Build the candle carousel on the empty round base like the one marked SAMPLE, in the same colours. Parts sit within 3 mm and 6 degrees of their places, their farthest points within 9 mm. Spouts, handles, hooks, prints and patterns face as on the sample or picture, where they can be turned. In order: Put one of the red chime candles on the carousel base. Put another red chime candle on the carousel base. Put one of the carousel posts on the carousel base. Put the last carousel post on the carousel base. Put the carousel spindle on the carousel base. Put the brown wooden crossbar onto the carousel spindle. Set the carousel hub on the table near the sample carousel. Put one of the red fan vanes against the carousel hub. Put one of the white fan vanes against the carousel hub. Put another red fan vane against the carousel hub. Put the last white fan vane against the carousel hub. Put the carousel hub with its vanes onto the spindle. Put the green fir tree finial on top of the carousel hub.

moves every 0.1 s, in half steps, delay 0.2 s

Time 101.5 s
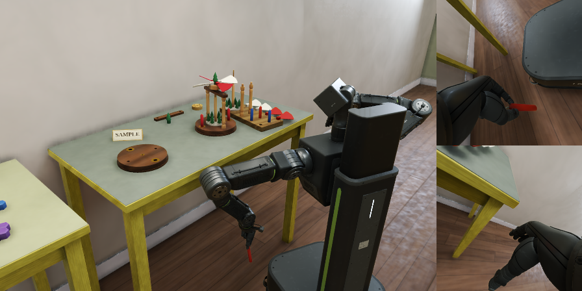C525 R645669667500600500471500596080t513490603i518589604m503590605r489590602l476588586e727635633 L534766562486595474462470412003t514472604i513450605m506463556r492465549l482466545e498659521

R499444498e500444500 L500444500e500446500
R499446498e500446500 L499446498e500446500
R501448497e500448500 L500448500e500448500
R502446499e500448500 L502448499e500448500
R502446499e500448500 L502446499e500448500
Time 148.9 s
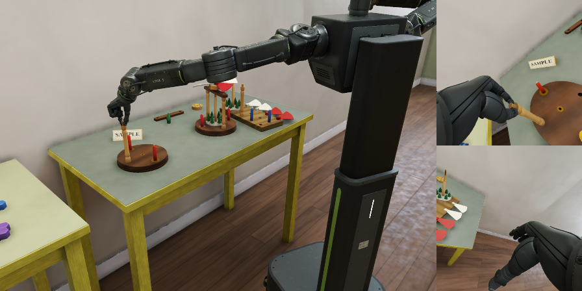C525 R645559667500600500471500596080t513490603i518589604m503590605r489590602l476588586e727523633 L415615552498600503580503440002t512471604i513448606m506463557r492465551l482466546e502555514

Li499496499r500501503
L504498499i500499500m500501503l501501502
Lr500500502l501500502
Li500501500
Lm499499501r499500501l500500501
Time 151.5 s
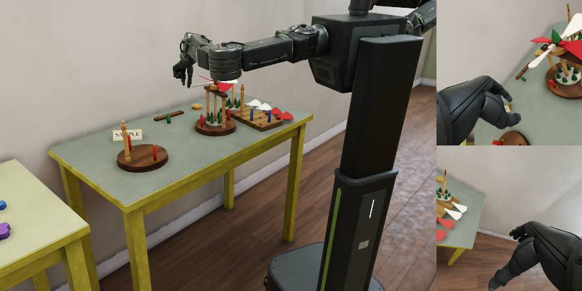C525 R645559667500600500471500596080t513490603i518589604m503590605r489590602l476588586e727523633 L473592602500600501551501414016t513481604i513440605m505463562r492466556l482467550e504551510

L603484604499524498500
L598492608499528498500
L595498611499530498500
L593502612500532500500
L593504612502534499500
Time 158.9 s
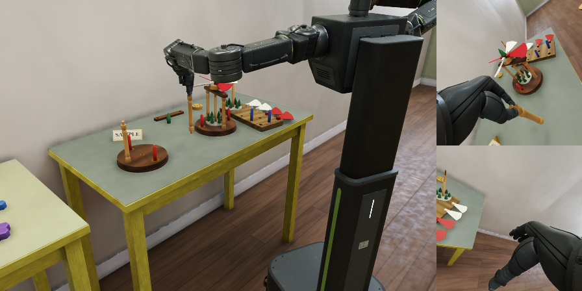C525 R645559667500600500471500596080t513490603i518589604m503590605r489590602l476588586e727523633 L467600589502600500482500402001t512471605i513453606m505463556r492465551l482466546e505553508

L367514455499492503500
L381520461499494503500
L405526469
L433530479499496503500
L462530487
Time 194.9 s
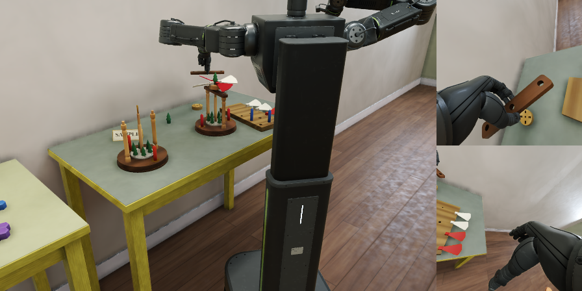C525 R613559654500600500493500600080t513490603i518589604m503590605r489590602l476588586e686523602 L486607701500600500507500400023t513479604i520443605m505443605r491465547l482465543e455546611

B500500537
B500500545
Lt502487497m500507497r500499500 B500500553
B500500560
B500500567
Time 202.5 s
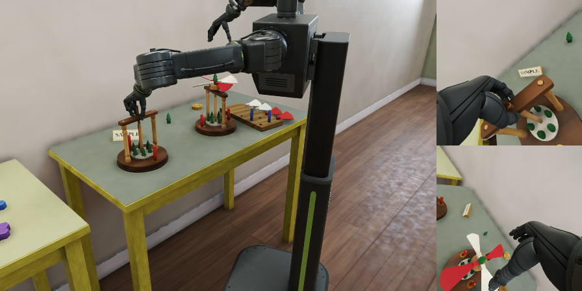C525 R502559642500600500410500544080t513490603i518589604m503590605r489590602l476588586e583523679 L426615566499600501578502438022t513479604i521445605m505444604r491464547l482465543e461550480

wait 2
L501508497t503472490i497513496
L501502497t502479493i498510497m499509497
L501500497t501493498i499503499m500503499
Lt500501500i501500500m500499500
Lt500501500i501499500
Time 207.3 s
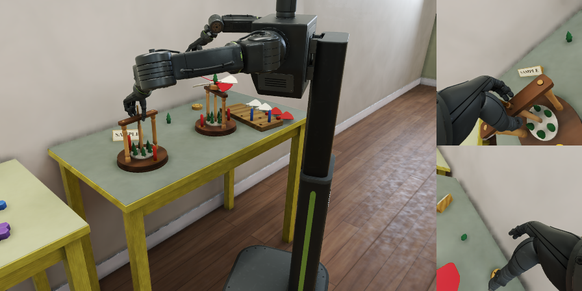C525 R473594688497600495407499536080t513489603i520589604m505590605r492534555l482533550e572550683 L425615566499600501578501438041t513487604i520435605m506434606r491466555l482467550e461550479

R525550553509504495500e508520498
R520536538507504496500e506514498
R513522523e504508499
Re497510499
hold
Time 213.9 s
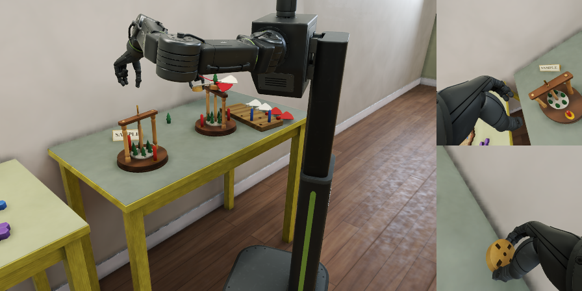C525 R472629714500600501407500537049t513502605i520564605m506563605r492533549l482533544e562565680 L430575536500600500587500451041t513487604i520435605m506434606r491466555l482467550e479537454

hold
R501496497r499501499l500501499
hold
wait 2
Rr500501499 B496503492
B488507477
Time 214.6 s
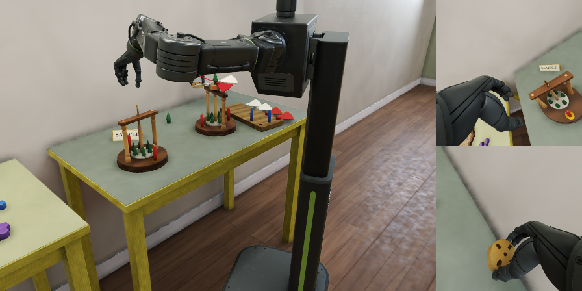C525 R472626714500600500407500537049t513502605i519564605m504563605r491535548l482535543e562564681 L429575536500600500587500451041t513487604i520435605m506434606r491466555l482467550e479537454

B480513460
B473518447
B469521438
B466523432
B465524429
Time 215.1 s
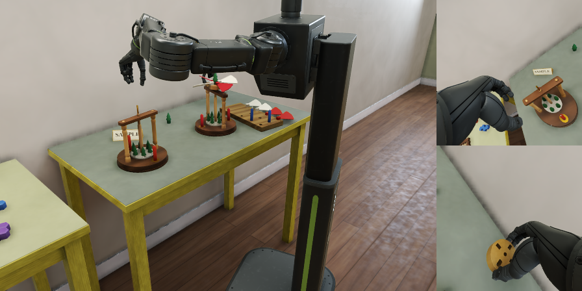C525 R500627716500600500413500549049t513502605i519564605m504563605r491536547l482535543e590564669 L435574545500600500580500440041t513487604i520435605m506434606r491466555l482467550e473537457

L496502499 B466523432
B470521439
Rt502545490m501478492 B476517450
B483512464
B490506480
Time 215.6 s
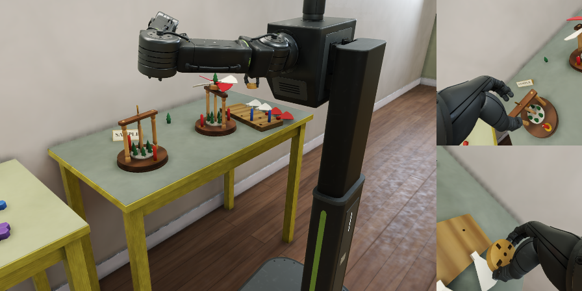C525 R553626709500600500427500568049t513502605i519564605m504563605r491536547l482535543e627565644 L449574558500600500564500423041t513487604i520435605m506434606r491466555l482467550e464537465

hold
hold
hold
hold
hold
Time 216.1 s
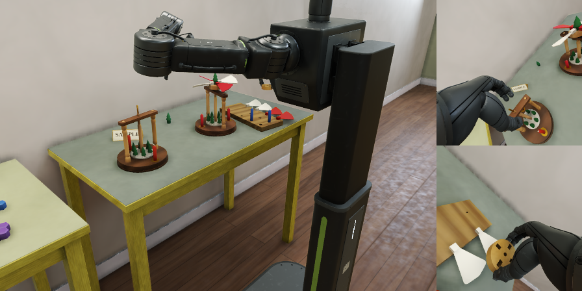C525 R563627707500600500431500572049t512502605i519564605m505563605r491536547l482535543e632565639 L451575562500600500560500420041t513487604i520435605m506434606r491466555l482467550e463537467

hold
hold
hold
hold
Rt504545490i498477494m499478491
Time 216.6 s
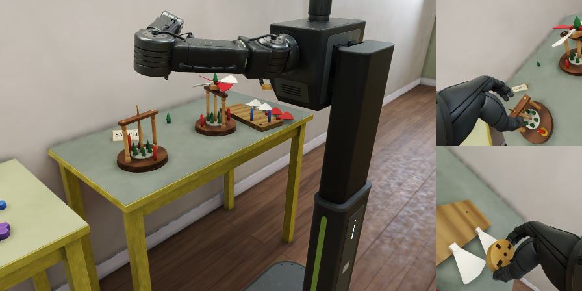C525 R564626706500600500431500572049t512502605i519564605m505563605r491536547l482535543e632564639 L452574561500600500560500420041t513487604i520435605m506434606r491466555l482467550e463537466

hold
hold
R494498481
R484498463
R473498433
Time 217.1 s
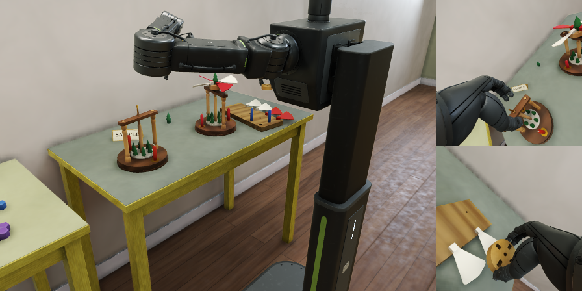C525 R563626706500600500431500572049t512502605i520564605m505563605r491536547l482535543e632564639 L452574561500600500560500420041t513487604i520435605m506434606r491466555l482467550e463537466

R460498405
R451500383
R445502368t505545489
R443504363498498501500
R443504363498496501500
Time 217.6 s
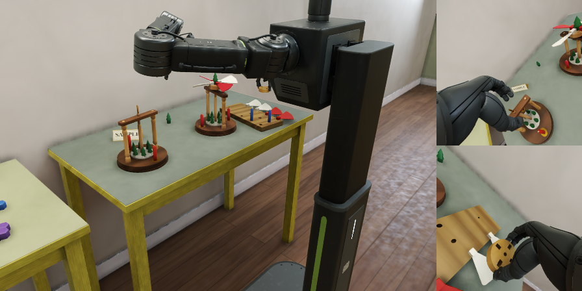C525 R557627691500600501431500572049t512502605i520564605m505563605r491536547l482535543e637564638 L452574561500600500560500420041t513487604i520435605m506434606r491466555l482467550e463537466

R443504363498494501500
R443506363498492501500
R442506361498492501500e470528503
R444508360498490501500
R442508361498484501500
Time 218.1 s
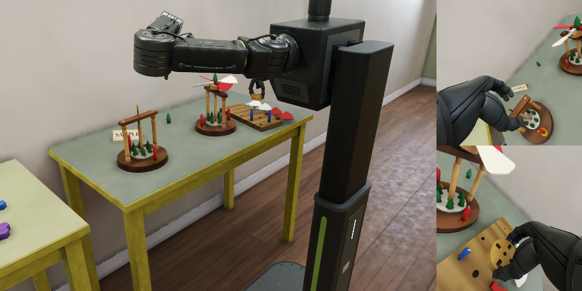C525 R545628664500600500429500570049t513502605i520565605m505563605r491536547l482535543e635568637 L451575561500600500560500420041t513487604i520435605m506434606r491466555l482467550e463537466

R445510362498480501500
R444512365498474501500
R440514366498470501500
R433516370498466501500e422548493
R426520374498464501500e411548490
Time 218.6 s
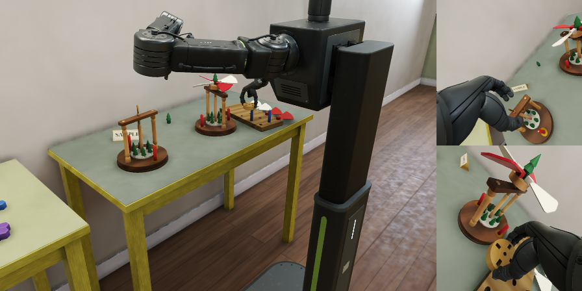C525 R533630636500600500420500561049t513502605i520565605m505563605r491536547l482535543e625577637 L451575561500600500560500420041t513487604i520435605m506434606r491466555l482467550e463537466

R415520382498468501500e399548485
R407520388498472501500e390550475
R400520393498478501500e383548467
R397522398498484501500e378544458
R394526401500488500500e377540448
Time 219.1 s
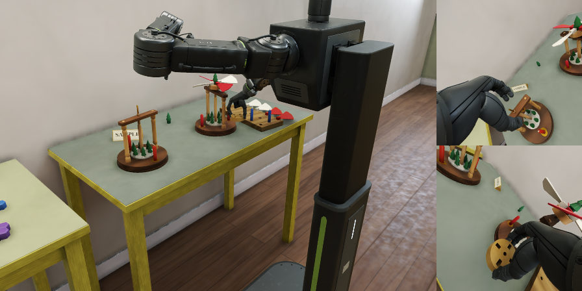C525 R516634612501600499409501542049t513502605i520565605m505563605r491536547l482535543e605587633 L451574561500600500560500420041t513487604i520435605m506434606r491466555l482467550e463537466

R395530405501492502500e381538439
R396540408501494502500e387534432
R403550417e400530426
R423562434e422528432
R446566454t502544490
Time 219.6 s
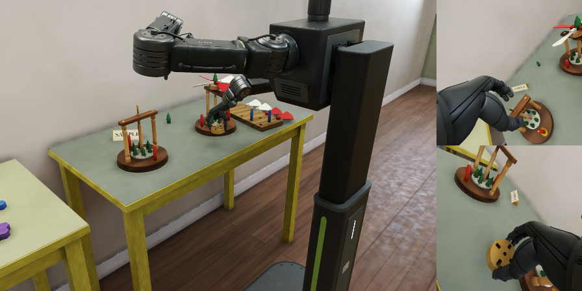C525 R495641592501600498406502535049t513502605i520565605m505563605r491536547l482535543e581595621 L451575561500600500560500420041t513487604i520435605m506434606r491466555l482467550e463537466

R471560473
R488546489
R497528499
R503514501
hold
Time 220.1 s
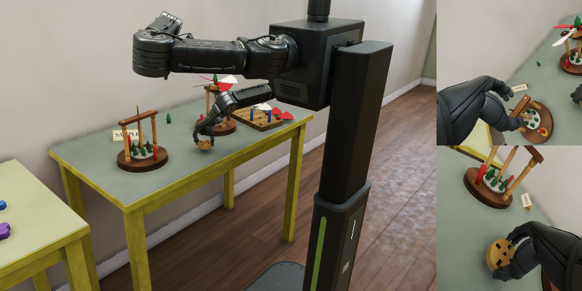C525 R485653584501600498406501534049t513502605i520565605m505563605r491536547l482535543e574599613 L451575561500600500560500420041t513487604i520435605m506434606r491466555l482467550e463537466

hold
hold
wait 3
R505498503
hold
R505498503
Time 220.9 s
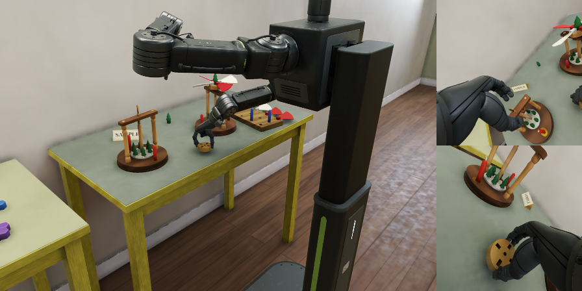C525 R485654585500600498406501534049t512502605i520565605m505563605r491536547l482535543e574599612 L451575561500600500560500420041t513487604i520435605m506434606r491466555l482467550e463537466

hold
hold
hold
R504504501
R503510503
R503514503
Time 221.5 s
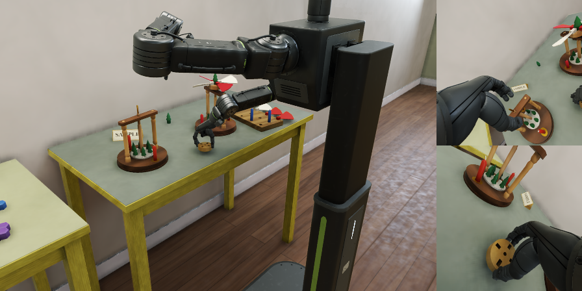C525 R486654585500600498406501534049t512502605i520565605m505563605r491536547l482535543e575599613 L451575561500600500560500420041t513487604i520435605m506434606r491466555l482467550e463537466

R503516501
R502514499
hold
R504504499
hold
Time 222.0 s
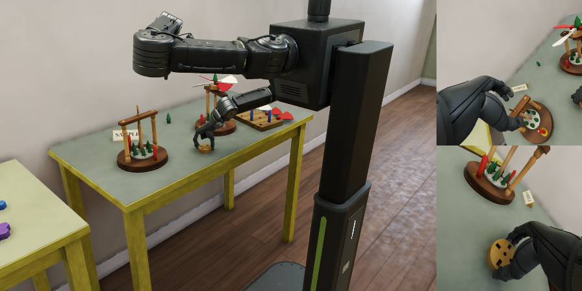C525 R486657585500600498406501535049t512502605i520565605m505563605r491536547l482535543e575600612 L451575561500600500560500420041t513487604i520435605m506434606r491466555l482467550e463537466

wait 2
Rt502534495i499482496m500483495
Rt500512500i500494499m500494499
Rt500499500i500501500m500501500
Rt500499500
Rt500499500i499502500m500502500
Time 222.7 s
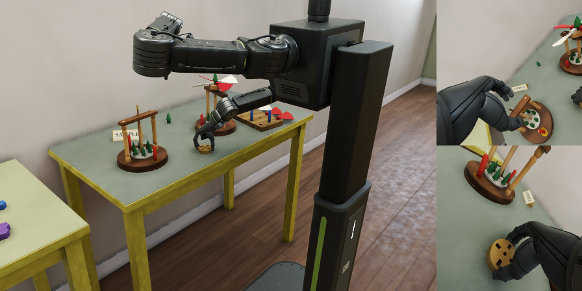C525 R486657585500600498406501535051t512501604i520565605m505564606r491536547l482535543e575600612 L451575561500600500560500420041t513487604i520435605m506434606r491466555l482467550e463537466

R502498499t500499500i499502500m500502500
Rt500496500i500507500m500507500r500499501l500500501
Rt501493500i500513500m500515500r500498503l501498502
Rt501496500r500499505l501498504
Rt500501500l500499503
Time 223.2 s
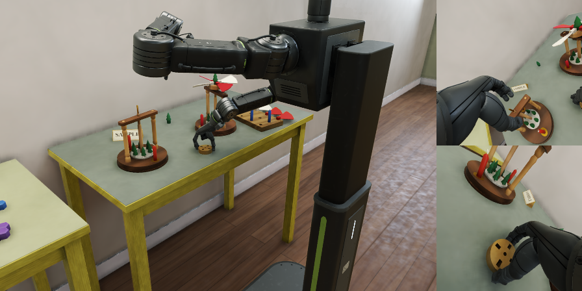C525 R486657585500600498406501535062t512496604i520571606m505570606r491535548l482535543e575600612 L451575561500600500560500420041t513487604i520435605m506434606r491466555l482467550e463537466

Rt500504501r500500502l500500502
Rt500504500r500500502l500500501
Rt500503500l500500501
Rr500500502l500500501
Rr500500502l501500501
Rl501500501
Rl500500501
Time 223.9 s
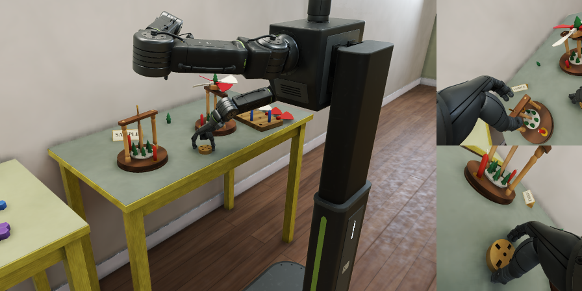C525 R486657585500600498406501535070t513498605i520580605m505581606r492534555l482533549e575600612 L451575561500600500560500420041t513487604i520435605m506434606r491466555l482467550e463537466

Rr500500501l500500502
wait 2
R503484501
R503470501
R503456501
R504448501t500503500i500498500m500498500
R511448507t500508500i500492500m500492500e503480522
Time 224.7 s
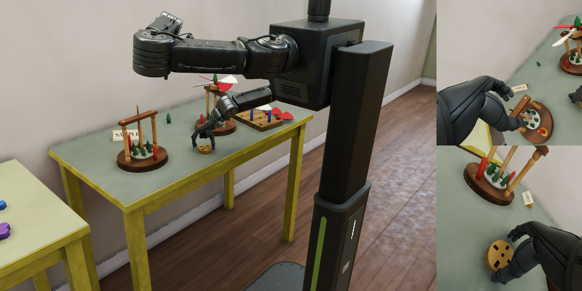C525 R486654585500600498406501534070t513498605i520580605m505581606r492534555l482533550e575599613 L451575561500600500560500420041t513487604i520435605m506434606r491466555l482467550e463537466

R522452516500502500500t500512500i500488500m500489500e513482529
R545458536498506501500t500511500i500489500m500488500e538482541
R568462557498508501500t500511500i500489500m500488500e562484552
R589466573498510501500t500509500i500495500m500494500e585482559
R601468582500512500500t500503500i500495500m500495500e600478561
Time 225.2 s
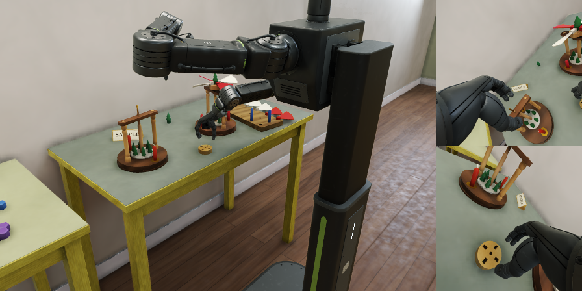C525 R491644590500600498407501537041t513512605i520566605m505566606r492534555l482533550e580596619 L451575561500600500560500420041t513487604i520435605m506434606r491466555l482467550e463537466

R607472588500514500500t500503500e609472556
R609474590500514500500t500503499i500497499m500497499e614466551
R610476592500514500500t501514497i500493499m500492498r500500498l500500498e617460546
R610476592500514500500t500501500i501500500m501500500r500499500l501500500e619454539
R611476594500516500500i500502501m500502501e619448532
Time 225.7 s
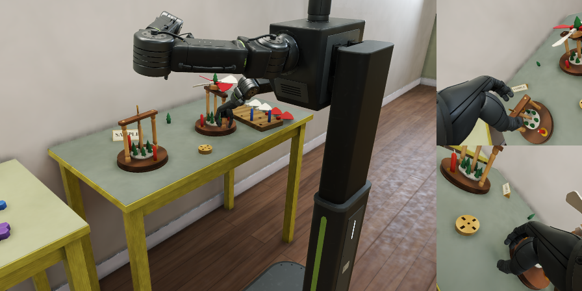C525 R511639607499600498411500545025t513521604i520559605m505559605r492534555l482533550e602590631 L451575561500600500560500420041t513487604i520435605m506434606r491466555l482467550e463537466

R611476594498516501500r500500501l500500501e618440524
R611476594497518499500i500501500m500501500e615434519
R608472592498518501500
R606472593498522501500t500499500
R604472593498524501500
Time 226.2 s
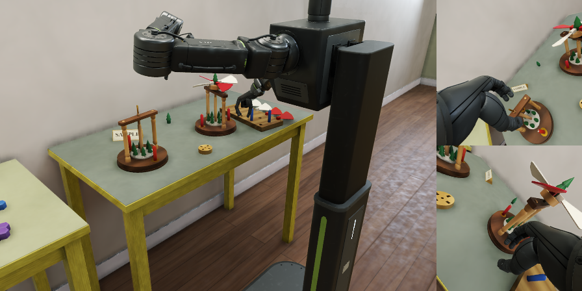C525 R533634626498600497416500555029t513519604i520560605m505560605r492534556l482533550e626578636 L451575561500600500560500420041t513487604i520435605m506434606r491466555l482467550e463537466

R606480593498528501500
R607492590498532501500
R612508585498532501500
R613522580501530502500
R608534571501526502500
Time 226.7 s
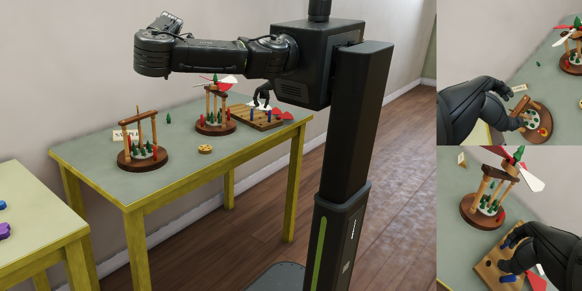C525 R554631645496600495428501570030t513518604i520561605m505560605r492534556l482533550e645564633 L451574561500600500560500420041t513487604i520435605m506434606r491466555l482467550e463537466

R597540562500522500500
R575542546500516500500
R554542532500512500500
R533538517
R517532507
